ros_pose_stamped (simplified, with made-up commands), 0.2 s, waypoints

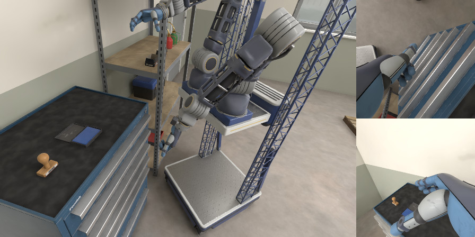R 581 -73 536, 45 73 -51, 87 -48 7, 81, tips 13 -10 103, 18 89 104, 3 90 105, -11 90 102. L 640 187 177, 70 -59 -40, 15 -43 89, 0, tips 54 -80 67, 19 -55 82, 4 -57 86, -11 -53 82. Camera 896 696 703, -46 -67 -58, -86 50 10
right_pose: {position: {x: 0.5807, y: -0.0727, z: 0.5363}, orientation: {x: -0.741, y: -0.455, z: -0.440, w: 0.225}}
right_gripper: {position: 0.0806}
right_thumb: {thumb_x: 0.0125, thumb_y: -0.0103, thumb_z: 0.1033}
right_index: {index_x: 0.0178, index_y: 0.0890, index_z: 0.1043}
right_middle: {middle_x: 0.0033, middle_y: 0.0896, middle_z: 0.1053}
right_ring: {ring_x: -0.0106, ring_y: 0.0899, ring_z: 0.1022}
left_pose: {position: {x: 0.6404, y: 0.1871, z: 0.1772}, orientation: {x: 0.795, y: 0.263, z: 0.287, w: 0.465}}
left_gripper: {position: 0.0000}
left_thumb: {thumb_x: 0.0541, thumb_y: -0.0799, thumb_z: 0.0671}
left_index: {index_x: 0.0188, index_y: -0.0555, index_z: 0.0816}
left_middle: {middle_x: 0.0041, middle_y: -0.0573, middle_z: 0.0859}
left_ring: {ring_x: -0.0108, ring_y: -0.0532, ring_z: 0.0818}

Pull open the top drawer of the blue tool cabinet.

right_pose: {position: {x: 0.5804, y: -0.0730, z: 0.5365}, orientation: {x: -0.740, y: -0.455, z: -0.441, w: 0.225}}
left_pose: {position: {x: 0.6657, y: 0.1403, z: 0.0981}, orientation: {x: 0.750, y: 0.289, z: 0.253, w: 0.538}}
left_thumb: {thumb_x: 0.0550, thumb_y: -0.0799, thumb_z: 0.0672}
left_index: {index_x: 0.0189, index_y: -0.0551, index_z: 0.0811}
left_middle: {middle_x: 0.0041, middle_y: -0.0574, middle_z: 0.0860}
left_ring: {ring_x: -0.0105, ring_y: -0.0529, ring_z: 0.0813}
